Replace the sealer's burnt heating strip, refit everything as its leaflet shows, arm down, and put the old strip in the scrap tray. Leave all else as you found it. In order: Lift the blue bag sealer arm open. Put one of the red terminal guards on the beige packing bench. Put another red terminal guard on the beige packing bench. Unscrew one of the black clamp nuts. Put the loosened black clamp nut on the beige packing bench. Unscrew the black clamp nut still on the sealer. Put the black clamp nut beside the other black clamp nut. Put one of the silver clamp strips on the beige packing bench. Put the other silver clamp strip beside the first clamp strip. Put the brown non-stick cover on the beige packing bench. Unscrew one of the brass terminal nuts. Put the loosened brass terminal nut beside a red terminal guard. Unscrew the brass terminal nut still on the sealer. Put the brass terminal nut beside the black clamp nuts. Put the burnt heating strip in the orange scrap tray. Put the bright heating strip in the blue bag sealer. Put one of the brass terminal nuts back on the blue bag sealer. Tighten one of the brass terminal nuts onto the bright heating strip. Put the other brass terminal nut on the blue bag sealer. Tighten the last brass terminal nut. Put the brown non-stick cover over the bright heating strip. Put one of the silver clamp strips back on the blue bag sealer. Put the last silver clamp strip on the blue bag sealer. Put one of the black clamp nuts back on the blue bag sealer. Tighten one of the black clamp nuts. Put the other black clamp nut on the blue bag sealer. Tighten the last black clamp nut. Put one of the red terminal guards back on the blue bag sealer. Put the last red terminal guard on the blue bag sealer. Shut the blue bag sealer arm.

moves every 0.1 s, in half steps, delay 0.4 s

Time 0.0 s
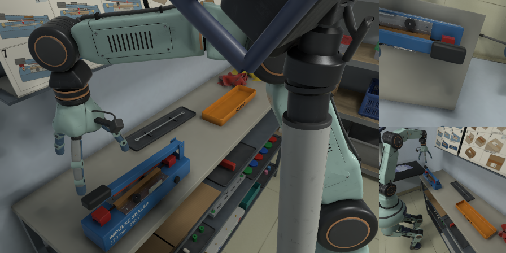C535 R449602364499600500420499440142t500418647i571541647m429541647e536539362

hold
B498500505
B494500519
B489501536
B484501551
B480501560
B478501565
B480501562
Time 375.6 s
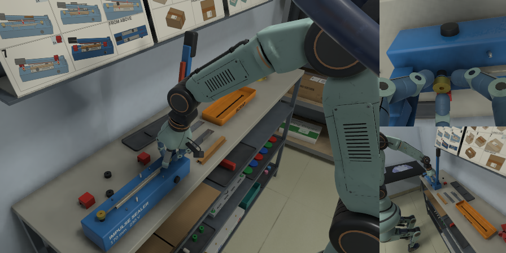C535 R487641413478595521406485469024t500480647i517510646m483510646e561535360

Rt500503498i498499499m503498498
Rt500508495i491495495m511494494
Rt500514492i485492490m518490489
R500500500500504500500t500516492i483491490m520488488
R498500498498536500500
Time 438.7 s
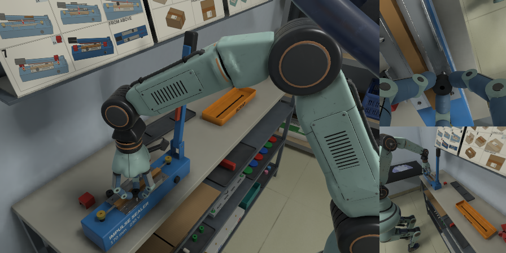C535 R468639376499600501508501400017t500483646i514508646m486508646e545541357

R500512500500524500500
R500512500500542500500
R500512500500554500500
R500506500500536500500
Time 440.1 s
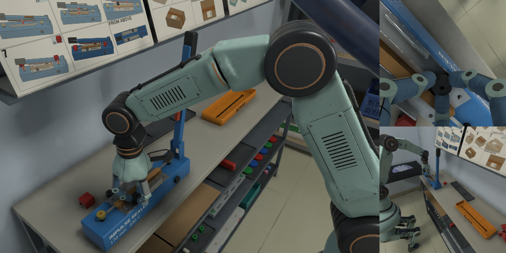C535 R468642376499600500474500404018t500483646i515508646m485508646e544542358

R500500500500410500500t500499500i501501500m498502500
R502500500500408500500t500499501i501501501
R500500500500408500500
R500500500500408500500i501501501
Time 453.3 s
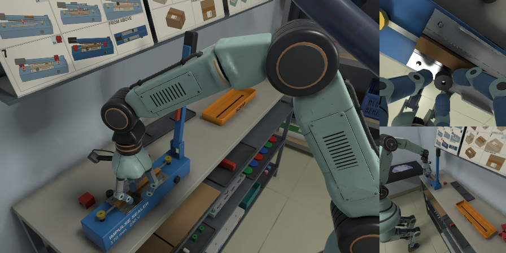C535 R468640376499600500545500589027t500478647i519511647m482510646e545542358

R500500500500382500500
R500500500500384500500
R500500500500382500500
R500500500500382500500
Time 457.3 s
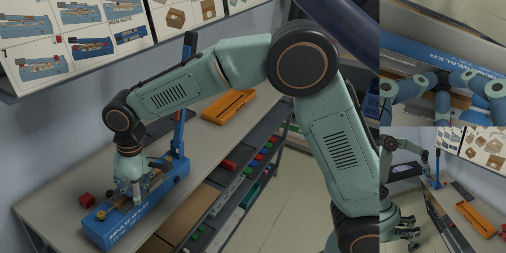C535 R468641376499600501423500437016t500484646i514508646m486508646e545542358

R500502500500618502500
R500502500500618502500
R500502500500616500500
R500502500498618500500
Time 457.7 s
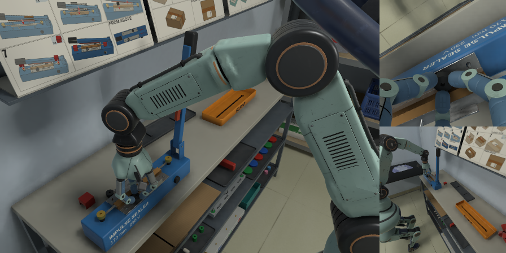C535 R468641376499600501402499520016t500484646i514508646m486508646e545542358

R500502500500618500500
R500502500500618500500i493499498
R500502500500616500500
R500502500500618500500
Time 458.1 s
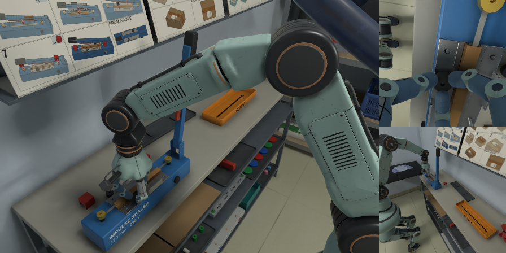C535 R468641376500600501454499589016t500484646i514508646m486508646e544542358

R500502500500618500500
R500502500500616500500
R500502500500618500500
R500502500502610500500
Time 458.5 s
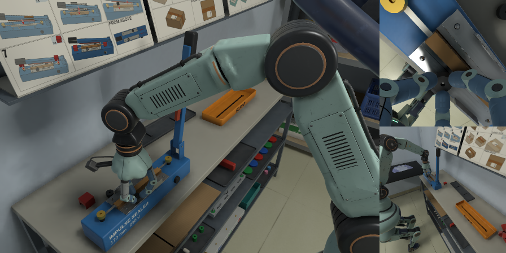C535 R468641376500600500540500592016t500484646i514508646m486508646e544542358

R500502500502568500500
R500502498500524500500
hold
hold
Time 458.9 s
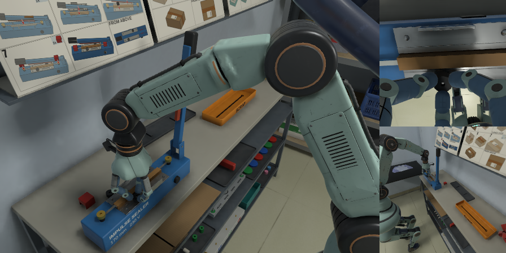C535 R468641376500600500596500527016t500484646i514508646m486508646e544542358

R500500500t500502500i496499499m502498499
R500498500t500499500i499500500m501500500
R500496500t500498500i502501500m498501500
R500494500500490500500t500496500i503502500m497502500
R500496500500450500500t500497500m497502500
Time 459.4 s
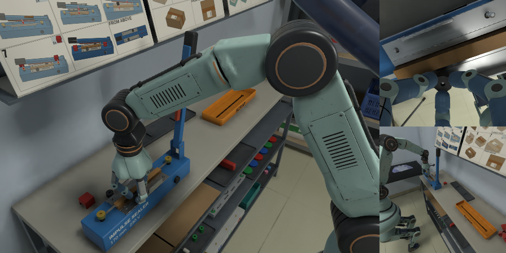C535 R468641376499600500600500507016t500484646i514508646m486508646e544542358

R500498500500408500500t500497500i503502500m497502500
R500500500500386500500t500498500m497502500
R500500500500382500500
R500500500500382500500t500499501m499501501
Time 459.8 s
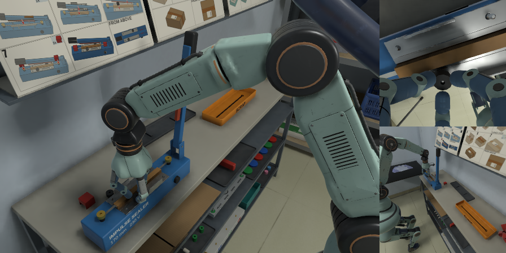C535 R468640376499600500599500515021t500482646i516510647m485509646e545542358

R500500500500384500500t500499501i501500500m499500501
R500500500500382500500
R500500500500382500500
R500500500500384500500
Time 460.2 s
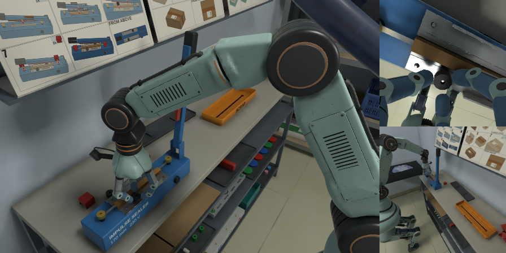C535 R468640376499600501554500584026t500479646i518511647m482511646e545542358

R500500500500382500500
R500500500500382498500
R500500500500382498500
R498500500500382500500
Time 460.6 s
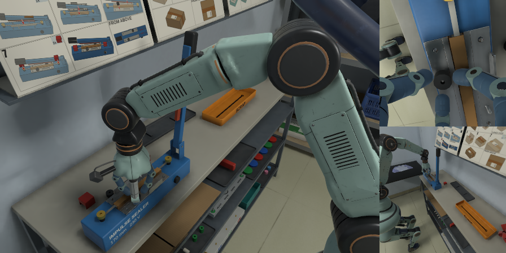C535 R468640376499600501469499595028t500478647i519511647m481511647e545542357

R500500500500382500500
R500500500500384500500
R500500500500384500500
R500500500500384498500
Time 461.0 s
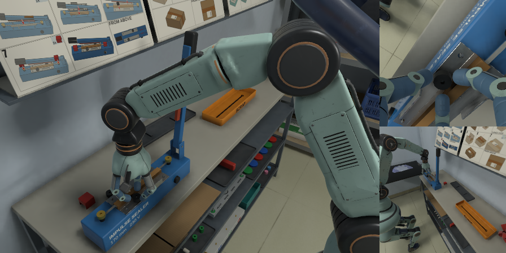C535 R468640376499600501407499536028t500478647i519511647m481511647e545542357

R500500500500382498500
R500502500500382500500
R500500500500382500500
R500500500500382500500
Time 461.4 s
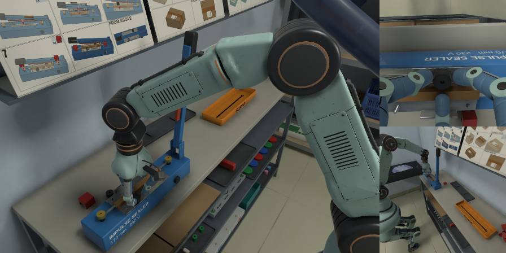C535 R468640376499600500413499451028t500478647i519511647m481511647e545541358

R500500500500382500500
R500500500500382500500
R500500500500382500500
R500500500500382500500
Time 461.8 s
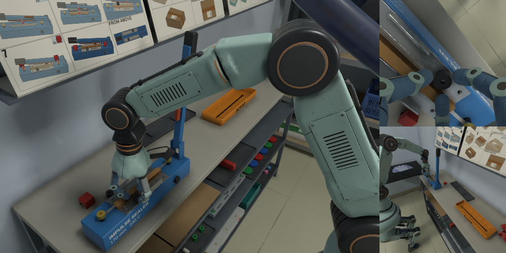C535 R468640376499600500483500401028t500478647i519511647m481511647e545542358

R500500500500390500500
R500500500500432500500
R500500500500476500500
hold
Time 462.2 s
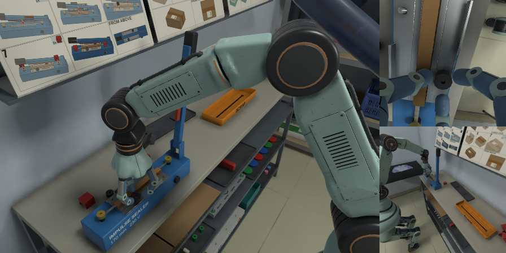C535 R468640376499600500566500425028t500478647i519511647m481511647e545542358

hold
R500504500t500506500i496498500m505498500
R500508500
R500508500t500506500i496498500m505498500
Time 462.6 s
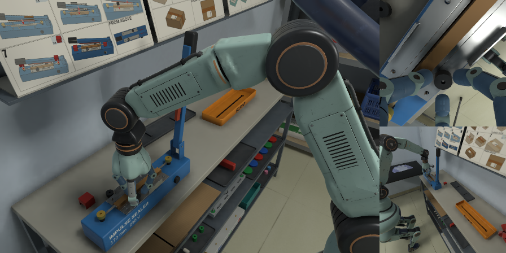C535 R468640376500600500591500459028t500478647i519511647m481511647e545542358

Rt500501499i499499499m502499499
Rt500505498i494496497m506496497
R502504500500508500500t500506497i493496496m507496496
R502504500500548500500i493496497
R500502500500592500500
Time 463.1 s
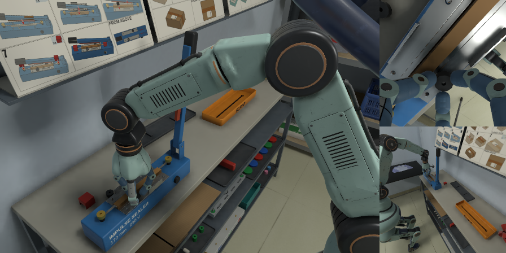C535 R468641376499600500591501458018t500484647i516509647m485509647e544542358

R500502500500614500500i495498498m505497498
R500504500498618500500
R500504498498620500500t500504499
R500504498500620498500
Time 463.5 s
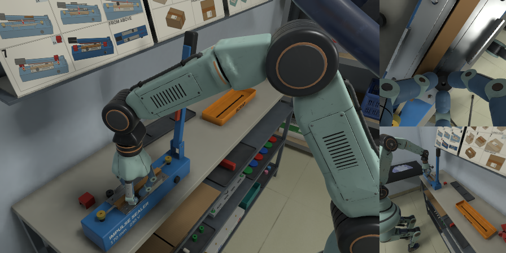C535 R468641376499600500578501437015t500485646i514507645m487508646e545542358

R500506498500620498500t500503499i494498498m505497498
R500506500500620500500t500503499i493498497m505496497
R500506500500620500500i492497497m506496497
R500506500500618500500t500504498i491497496m507495496
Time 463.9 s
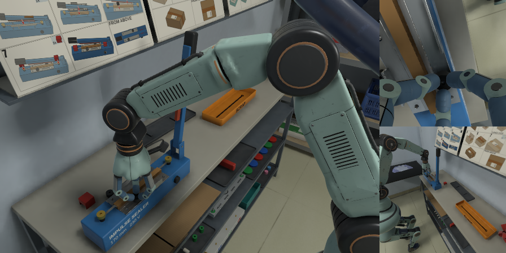C535 R468641376499600500501500400010t500488645i513506645m489507645e545542358

R500506500500620500500t500505498i491496496m509494495
R500506500500620500500t500506497i490495495m510494494
R500506500498618500500i489495494m511493494
R500506500500620502500t500507496i488494493m512493493
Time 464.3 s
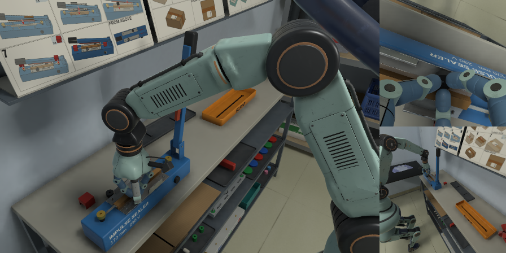C535 R468641376499600501423500436009t500489644i513506645m489507645e545542358

R500506500500620500500t500508496i487494493m513492492
R500506498500618500500t500509495i485493492m514492491
R500506498500620500500
R500506498500620500500t500510495i484492491m515491491
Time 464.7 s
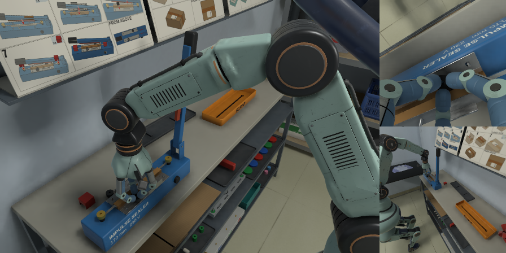C535 R468641376499600500402499519009t500489644i512506645m489507645e544542358

R500506500500618500500
R500506500500618500500
R500506498500620500500
R498506498500620500500t500509495i486493491m514492491
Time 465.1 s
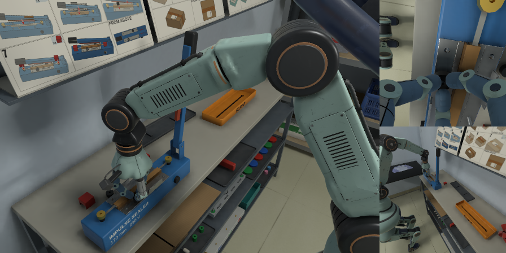C535 R468641376499600501454499589009t500489644i512506645m489507645e545542358

R498506500500620500500
R498506500500618500500t500508496i487494492m513492492
R498506500500620500500
R498506500500610500500
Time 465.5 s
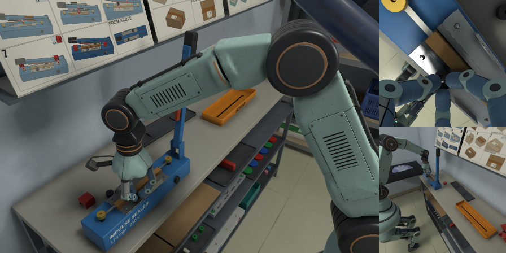C535 R468641376500600501539500592009t500489644i512506645m489507645e545542358

R498506500500568500500
R498506500500526500500
hold
hold
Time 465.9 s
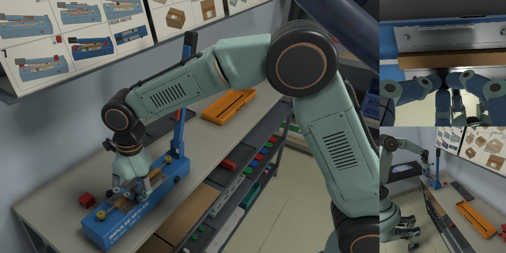C535 R468641376500600500596500528009t500489644i512506645m489507645e544542358

R498504500t500507496i487494493m512493492
R498502500t500503498i492496495m508495495
R498498500t500495500i500501499m499500499
R498496500500492500500t500489502i506505501m493504501
R498496500500452500500t500488503i507505502m491505502
R500498500500408500500t500492502i507505502
R500500500500388500500t500497501i504502501m496502501
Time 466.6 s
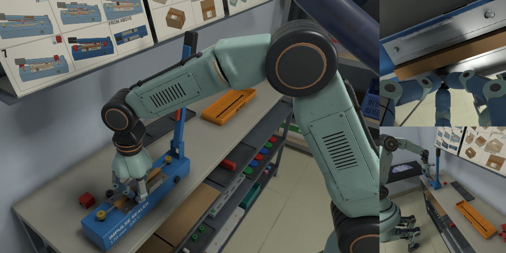C535 R468641376500600500600500508009t500489644i512506645m489507645e544542358

R500500500500384500500
R500500500500384500500
R500500500500384500500
R500500500498384500500
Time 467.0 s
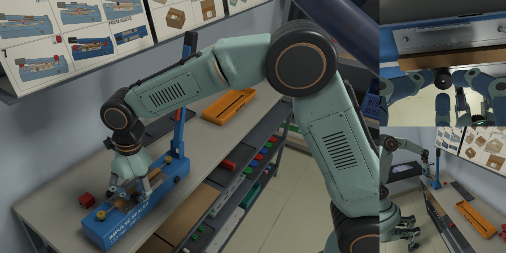C535 R468640376500600500591500542026t500478647i518510646m482511646e544542358

R500500500498386500500i499500500
R500500500500384500500
R500500500500384500500
R500500500500384500500t500501500
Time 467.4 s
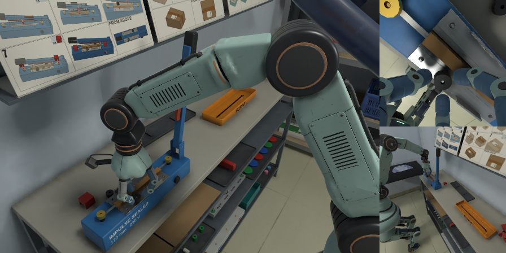C535 R468640376500600501526499597029t500477647i520511646m481511647e545542357

R500500500500384500500
R502500500500382500500
R500500500500384500500
R500500500500386500500
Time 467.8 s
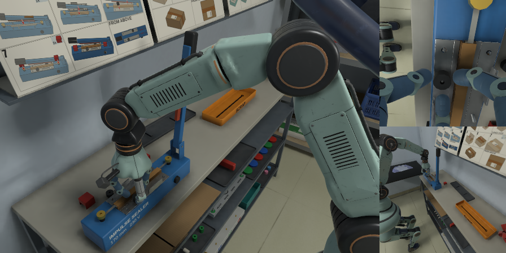C535 R468640376499600501442499582029t500477647i519511646m481511647e545542357

R500502500500384498500
R500502500500384498500
R500500500500384500500
R500500500500384500500
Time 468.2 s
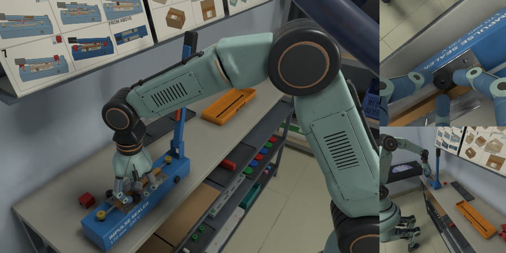C535 R468640376499600501400499508028t500478647i519511646m481511647e545542357

R500500500500386500500
R500500500500384500500
R500500500500384500500
R500500500500384500500
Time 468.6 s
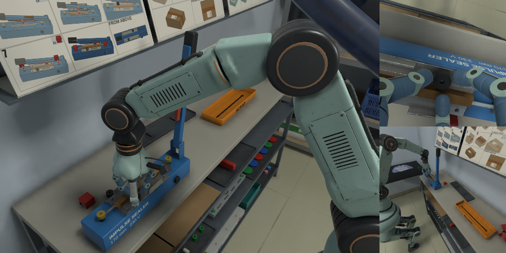C535 R468640376499600500430500428028t500478647i519511646m481511647e545542358

R500500500500384500500
R500500500500386500500
R500500500500392500500
R500500500500432500500
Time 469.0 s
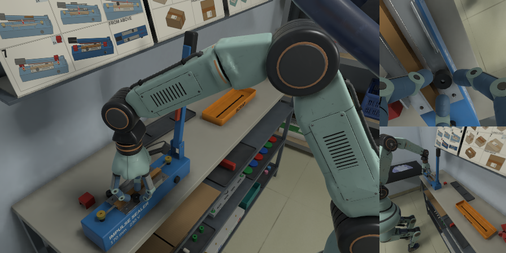C535 R468640376499600500510500400028t500478647i519511646m481511647e545542358

hold
hold
hold
R500504500500500500500t500505500i496498500m504498500
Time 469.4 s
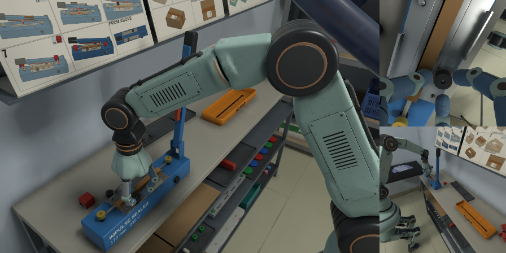C535 R468640376500600500581500442028t500478647i519511646m481511647e545542358

R500508500
R500508500t500505500i496498500m504498500
Rt500501500i499499500
Rt500506498i494496497m507496497
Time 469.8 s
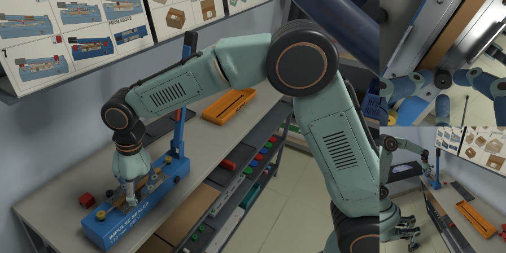C535 R468640376499600500587500451028t500478647i519511646m481511647e545542358

R502506500500508500500t500513494i485491491m516491491
R502504500500546500500t500515492i482489489m518490489
R500504500500588500500t500509496i489494495m510494495
R500504500500610500500i490495495m509495495
R500504500498614500500i489495494m510494494
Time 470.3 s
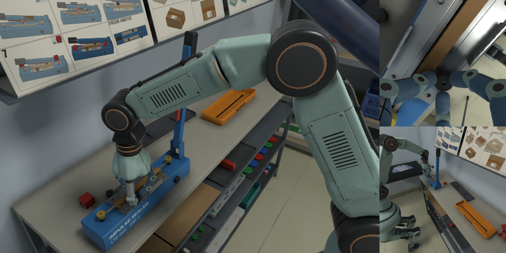C535 R468641376499600500587501451018t500484646i515509646m485509646e544542358

R498506500498614500500t500507496i488494493m511494493
R498506500500614498500i487494493m512493493
R498504500500614498500t500508496i486493492m513492492
R500504500500612500500t500509495i485492491m514492491
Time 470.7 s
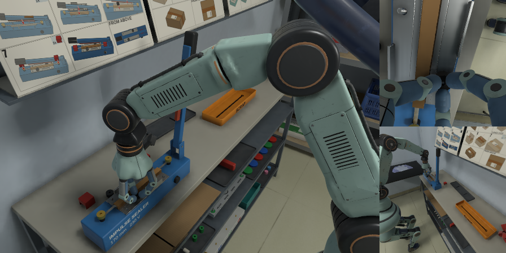C535 R468641376499600501549501413009t500489644i512506645m489506645e545542358

R500504500500612502500t500510494i484492490m515491490
R500504500500614500500t500511494i483491489m516491489
R498504500500616500500
R498504500500614500500t500512494i482491489m517490489
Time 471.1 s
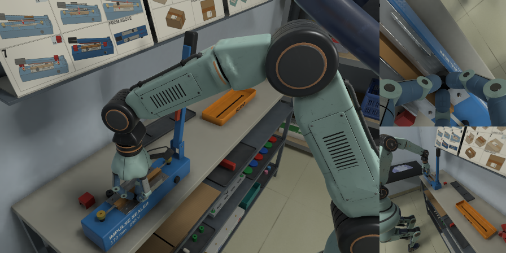C535 R468641376500600500467500406009t500489644i512506645m489506645e544542358

R500504500500614500500
R500504500500614500500
R500506500500614502500
R500506500500612502500t500511494i483491490m516491490
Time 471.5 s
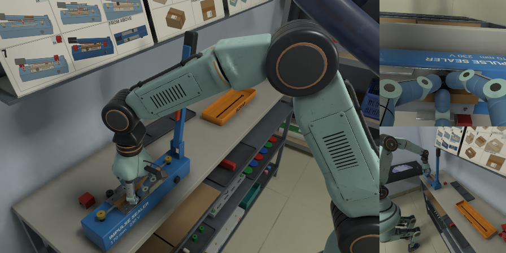C535 R468641376499600501407500462009t500489644i512506645m489506645e544542358

R498506500500612500500t500510494i484492490m515491490
R498506500500614500500t500509495i484492491m514492491
R498504500500614500500i485493491
R500504500500614500500
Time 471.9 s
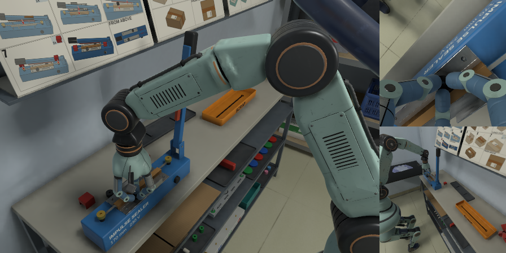C535 R468641376499600501411499545009t500489644i512506645m489506645e545542358

R500506500500614500500
R498506500500614500500
R498506500500614500500
R498506500500608500500
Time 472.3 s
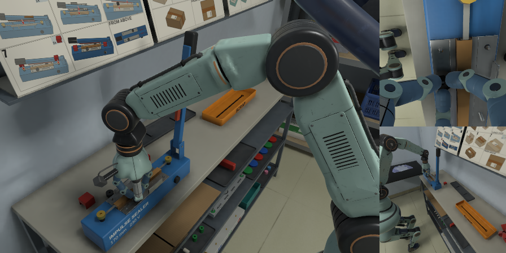C535 R468641376499600501474499597009t500490644i513504645m489508645e544542358

R500506500500568500500
hold
hold
hold
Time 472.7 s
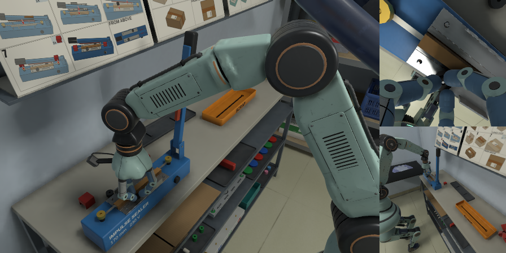C535 R468641376499600500555500584010t500490644i514502644m492512645e544542358

Rt500506497i487497493m510490493
Rt500498500i495501498m502495498
Rt500490502i505506501m493500501
Rt500487503i508508502m489502502
Rt500485504i509510503m488503503
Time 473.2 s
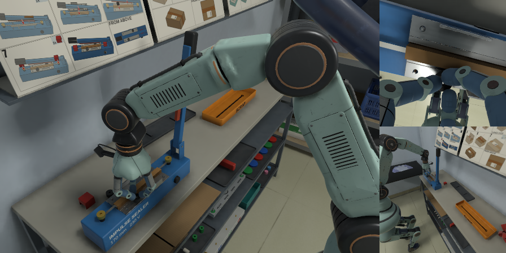C535 R468641376499600500577501564010t500490644i514499644m493513644e544542358

Rt500489503i504509502m490499502
Rt500497501i503507502m495498501
Rt500501500i502507502
Rm500499500
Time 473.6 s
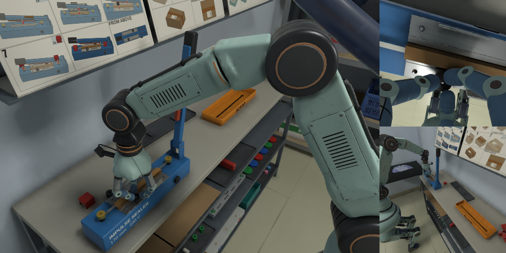C535 R468641376499600500577501564017t500484645i517503644m488512645e544542358

Ri503504502
hold
hold
R500482500i504501502
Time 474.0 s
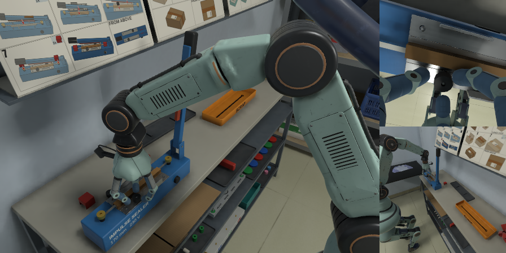C535 R468642376499600500577500564031t500475647i519511646m480512647e544542358

R496464504500498500500
R480460514500482500500i501498500
R461468530500462500500i498498499
R441484544500442500500i498498499
R428502553500430500500
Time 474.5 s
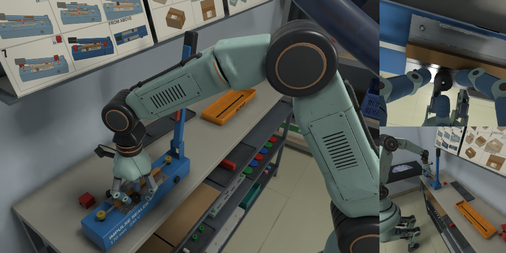C535 R468640376499600500577500564032t500476647i521514647m480512646e545542358

R426524554500428500500
R434542549500434500500
R450558537502450500500
R467570525502468502500
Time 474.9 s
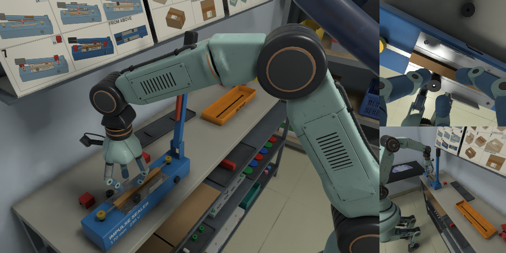C535 R460633382499600500557500582031t500476647i521512647m480512646e540545360

R483564512500482502500
R493546505500492502500
R498524502
hold
